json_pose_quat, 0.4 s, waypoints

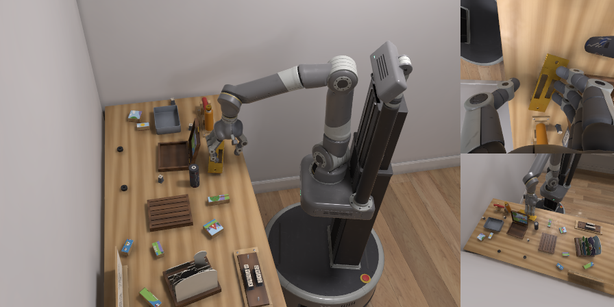R 479 10 80, 7 1 -100, 96 28 7, 68, tips 0 -47 176, 30 44 178, 0 44 178, -30 44 178. Base. Camera 365 1373 1433, 5 -71 -71, -100 -8 1
{"arm": {"position": [0.479, 0.010, 0.080], "rotation": [0.026, 0.599, 0.800, 0.025], "gripper": 0.068, "thumb": [0.000, -0.047, 0.176], "index": [0.030, 0.044, 0.178], "middle": [0.000, 0.044, 0.178], "ring": [-0.030, 0.044, 0.178]}, "base": [0.000, 0.000, 0.000]}

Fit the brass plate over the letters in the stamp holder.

{"arm": {"position": [0.493, -0.033, 0.071], "rotation": [0.019, 0.691, 0.723, 0.017], "index": [0.030, 0.045, 0.178], "middle": [0.000, 0.045, 0.178]}, "base": [0.000, 0.000, -0.001]}
